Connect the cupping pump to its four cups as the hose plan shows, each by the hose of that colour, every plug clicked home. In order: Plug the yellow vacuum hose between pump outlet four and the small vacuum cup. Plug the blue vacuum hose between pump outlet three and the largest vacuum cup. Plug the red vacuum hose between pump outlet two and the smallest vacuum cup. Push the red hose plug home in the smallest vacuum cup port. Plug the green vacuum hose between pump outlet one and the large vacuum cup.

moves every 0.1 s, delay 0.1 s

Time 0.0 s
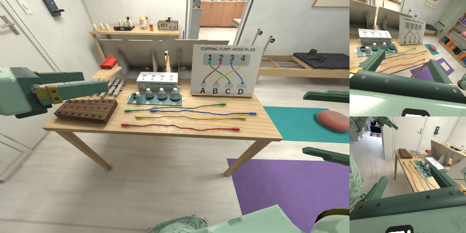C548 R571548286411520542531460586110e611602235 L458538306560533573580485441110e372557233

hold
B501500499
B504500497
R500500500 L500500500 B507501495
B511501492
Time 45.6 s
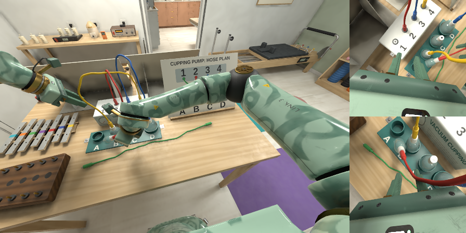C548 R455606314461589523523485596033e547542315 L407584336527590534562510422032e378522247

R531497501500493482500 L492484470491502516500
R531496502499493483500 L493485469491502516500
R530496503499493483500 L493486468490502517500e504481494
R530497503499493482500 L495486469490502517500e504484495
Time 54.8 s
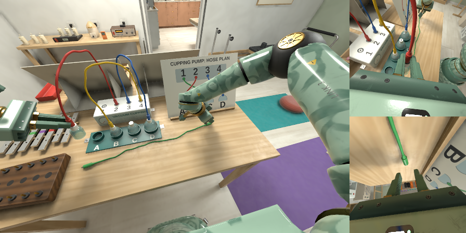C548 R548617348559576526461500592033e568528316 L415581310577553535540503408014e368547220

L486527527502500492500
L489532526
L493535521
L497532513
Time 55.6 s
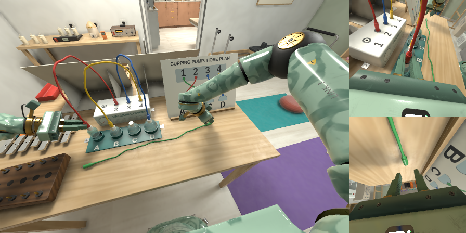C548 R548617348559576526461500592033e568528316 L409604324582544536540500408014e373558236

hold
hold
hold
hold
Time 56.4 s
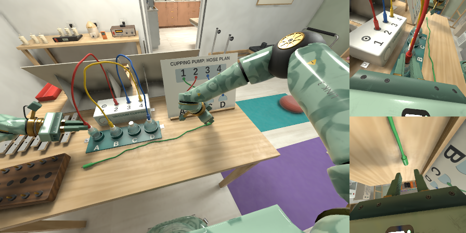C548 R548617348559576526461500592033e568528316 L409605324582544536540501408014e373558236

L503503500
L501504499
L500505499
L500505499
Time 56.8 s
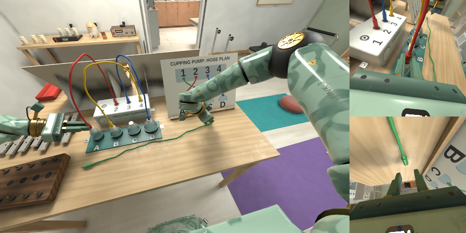C548 R548617348559576526461500592033e568528316 L410607324582544536540501408014e374559236

L501503500
hold
hold
L500499499
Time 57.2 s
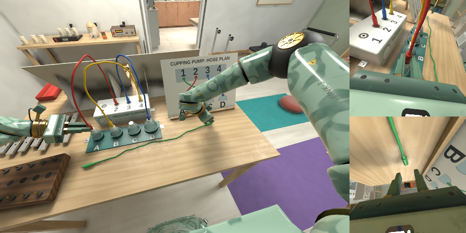C548 R548617348559576526461500592033e568528316 L410608324582544536540501408014e374560236

hold
L500501499
L500505499
L500508500
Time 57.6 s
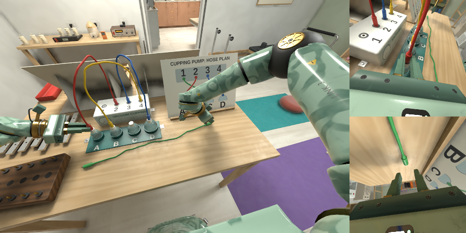C548 R548617348559576526461500592033e568528316 L410609324582544536540501408014e374560236

L500509500
L500507500
hold
hold
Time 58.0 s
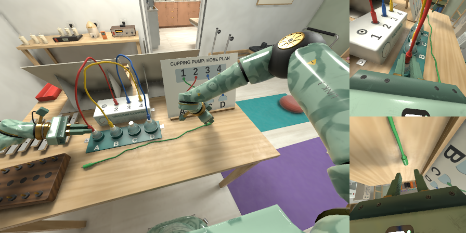C548 R548617348559576526461500592033e568528316 L410611324583543536540501408014e375562238

hold
hold
L501503499499500501518
hold
hold
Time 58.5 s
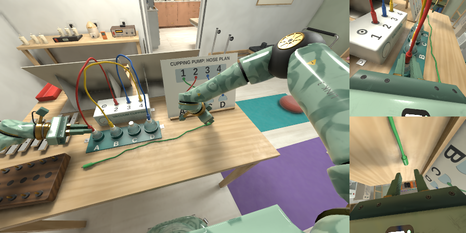C548 R548617348559576526461500592033e568528316 L410612324582544536540500408032e375562237

hold
hold
hold
L493496489
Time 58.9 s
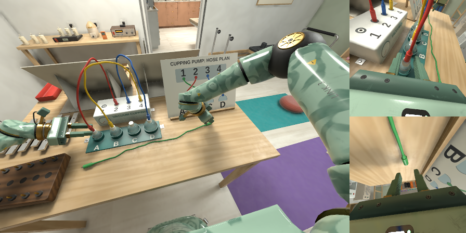C548 R548617348559576526461500592033e568528316 L410612324582544536540500408032e375562237

L487492479500500501500
L488492475497500507500
L494494475494500513500
L498495478494500516500
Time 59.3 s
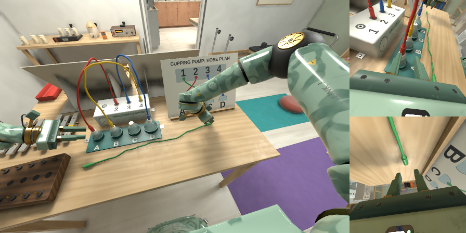C548 R548617348559576526461500592033e568528316 L406610315579551534540500408032e371556227

L499496481494500517500
L500497482493501517500
L500497482492501517500
L501497482492500517500
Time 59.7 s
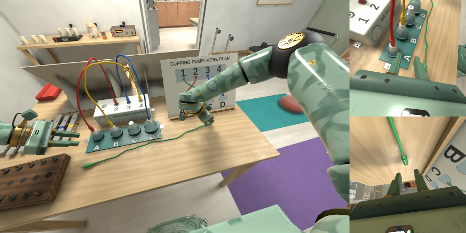C548 R548617348559576525461500592033e568528316 L406608307563573528539501408032e368549221

L501497482493500518500
L502497482493501517500
L502498482492501517500
L502498483492500517500
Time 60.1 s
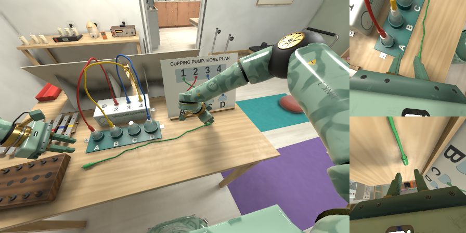C548 R548617348559576526461500592033e568528316 L406607299541589518539501408032e368545219

L503498482493500517500
L504498482493501518500
L503498482492501518500
L503499482492500517500
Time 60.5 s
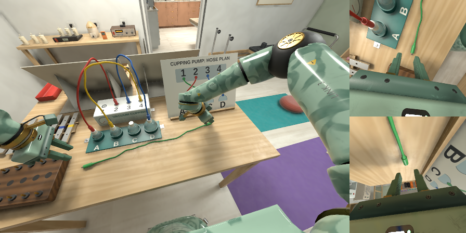C548 R548617348559576526461500592033e568528316 L407606291516598508538502408032e368543222

L504498482492500517500
L504498482492500517500e504492521
L505498482492501517500e505491523
L506498482492501518500e507493527
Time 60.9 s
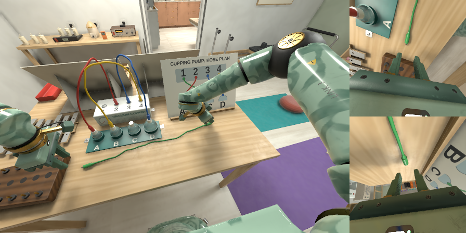C548 R548616348559576526461500592033e568528316 L408606283490599497538502407032e369540230

L506499483492500518500e510492532
L507500489492500517500
L508501496492500517500
L507503505492500518500
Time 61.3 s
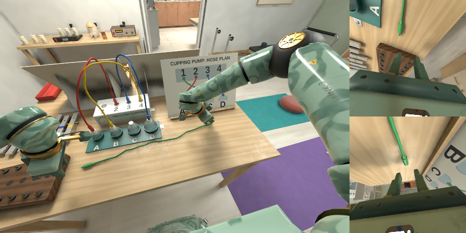C548 R548616348559576526461500592033e568528316 L411605278464592487537501407032e375536246

L505505514492500517500
L503512521493500514500e533495544
L502519525495501511500e532501537
L501524520498501506500
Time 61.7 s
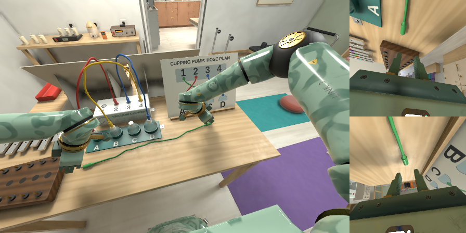C548 R548616348559576526461500592033e568528316 L412609285443579477537500407032e389535265

L501526511500500502500
L500517504
hold
hold
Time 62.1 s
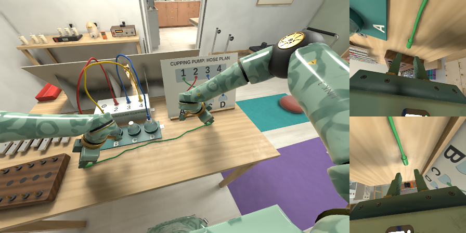C548 R548617348559576526461500592033e568528316 L413618290440576476537500407032e393540268

hold
R501507499500501500492 L499507499500500500492
R502515499 L498515499
R502517500499501500500 L498517499
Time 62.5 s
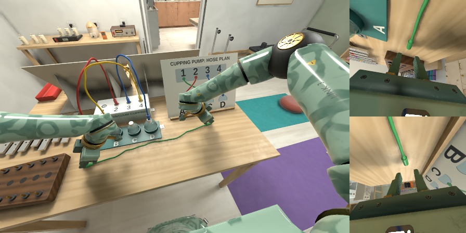C548 R548619348559576525462500592025e568531316 L412620290440577476537500407024e393542269

R502515500 L498515499
R501512499500501500500 L499513498500499500500
R500510499 L500510499
R500506500 L500506500
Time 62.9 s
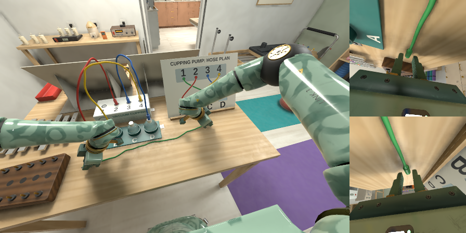C548 R549625348560577523463501593025e566535317 L412627289440576476538500407024e393546269

R500503500 L500503500
R500501499
hold
hold
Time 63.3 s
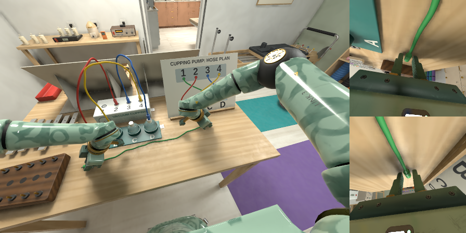C548 R549627348560577523463501593025e566536317 L412628289440576476538500407024e393547269

R501499500500500500476 L500499499500500500476
hold
R500500500
L500500500
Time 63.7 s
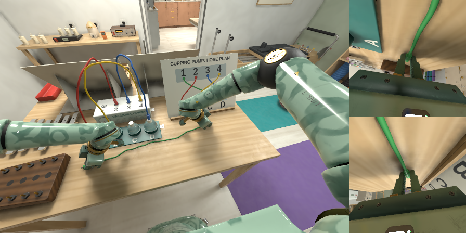C548 R549627348560577523463501593014e566536317 L412628289440576476537500407013e393547269

hold
hold
R500493499501502504500 L501493499503499496500
R500485498502504508500 L501486497505498492500
R499481496503507511500 L501483495507497490500
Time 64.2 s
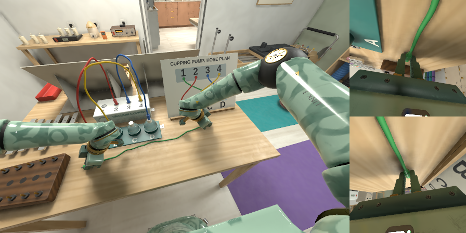C548 R549625348557579523465498594014e571533316 L412626289444580477538501408013e390545265

R499481494504509513500 L501483494509497488500
R498481494504509514500 L501483493509497486500
R497481492504509514500 L500483492509496486500
R495481490504509515500 L500484491510496486500
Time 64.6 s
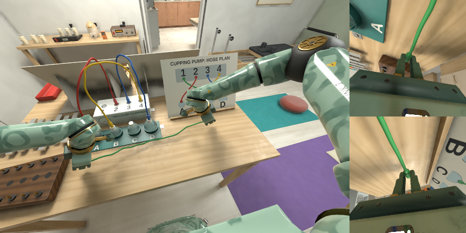C548 R548616346543587522478487597013e584528313 L412619286461591487543505410013e378543251

R493482489503509515500 L499484492510496486500
R490482488503509515500 L498485494509496486500
R488483487504509514500 L497486496509496486500
R485484487504509514500 L495486498510496486500
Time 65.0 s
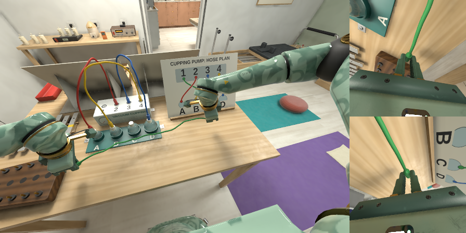C548 R544608341525594522496478597013e595527309 L412612284482598499551508414013e370543232

R482484486503509515500 L494486499510496485500
R479485485503509515500 L493486503510497485500
R476486485504509515500 L492486507510497486500
R473487485504509515500 L490487510510496486500
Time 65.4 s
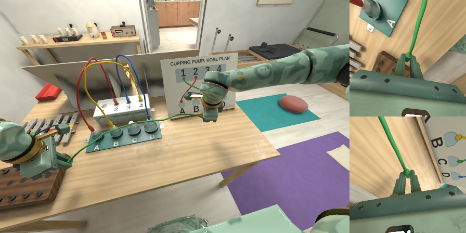C548 R536602335507596526515473595013e601528306 L409606285504599514557510419013e367542215

R470488485504509515500 L489487513510496486500
R468489486503509515500 L488487517510496486500
R465490487503508515500 L487487521510496486500
R463491488504508514500 L487488524510497486500
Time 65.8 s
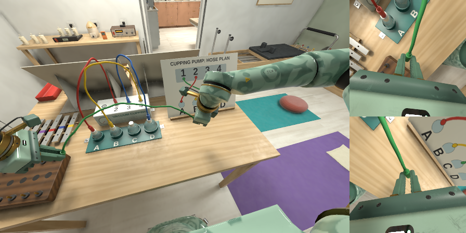C548 R522596328489594531535474590013e599531308 L404600291523593529564508424013e367542207

R461492488504509514500 L487488527510497486500
R459493490504509515500 L488490530510496487500
R458493492504508515500 L489491533510496487500
R457494494504508514500 L491491536510496487500
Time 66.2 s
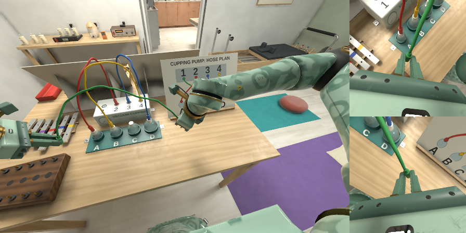C548 R505593324474588540552478583013e588535313 L399596304539581544570505429014e367543210

R457496497504508514500 L492492539509497488500
R456497499504508514500e466511508 L494493541507497490500
R455497502504508514500e465511507 L498494543506498492500
R456499505504508514500e465509505 L501495545504498495500
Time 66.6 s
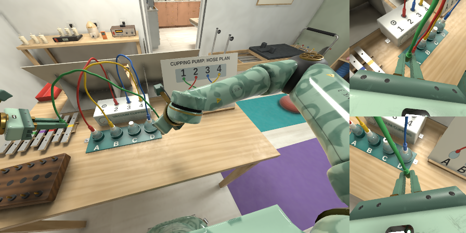C548 R485592322462579548566486574013e573540316 L395593322550567555574501432014e368546222

R457501508504508514500e463489503 L505497547502499497500
R458501512503507512500e460474500 L510498548
R460502516503506510500e460476497 L515499548
R465503520502504507500e467492496 L520501546
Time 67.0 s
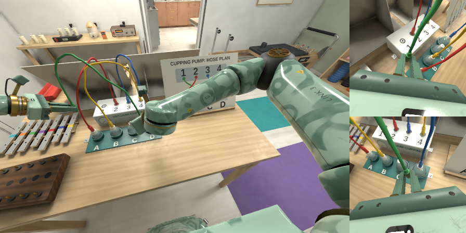C548 R466592326454568557576496565013e555533316 L397591343552563557574499433014e374549242

R469503522502503505500e476505497 L524503543
R477503521 L524503534
R484503517 L521504525
R492505510 L512506513
